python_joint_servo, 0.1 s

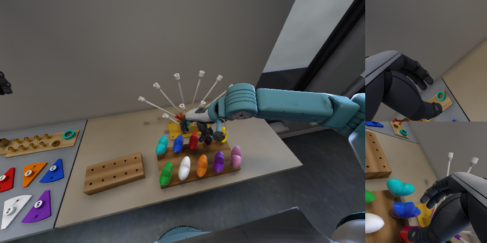R joints 73 54 -78 129 55 -61 42, 412 -124 220, -2 5 -100, 79 61 2, 50, tips 15 15 124, 24 79 125, 7 80 126. L joints 86 68 -51 108 74 -91 34, 488 360 421, 0 -1 -100, -100 0 0, 36, tips 15 -22 125, 24 -72 125, 6 -73 125. Torso joints 371. Base. Head -13 48. Camera 124 -18 626, 65 -15 -74, -23 -97 0
right.servo_j([1.271, 0.946, -1.364, 2.258, 0.952, -1.073, 0.737])
right.gripper.move(0.050)
right.move_thumb(0.015, 0.015, 0.124)
right.move_index(0.024, 0.079, 0.125)
right.move_middle(0.007, 0.080, 0.126)
left.servo_j([1.507, 1.181, -0.888, 1.881, 1.294, -1.584, 0.600])
left.gripper.move(0.036)
left.move_thumb(0.015, -0.022, 0.125)
left.move_index(0.024, -0.072, 0.125)
left.move_middle(0.006, -0.073, 0.125)
torso.move(0.371)
base.move(0.000, 0.000, 0.000)
head.move(-0.227, 0.836)

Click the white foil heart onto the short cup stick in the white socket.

right.servo_j([1.268, 0.924, -1.407, 2.292, 0.962, -1.038, 0.626])
right.move_middle(0.007, 0.079, 0.125)
left.servo_j([1.505, 1.182, -0.888, 1.881, 1.293, -1.582, 0.600])
left.gripper.move(0.035)
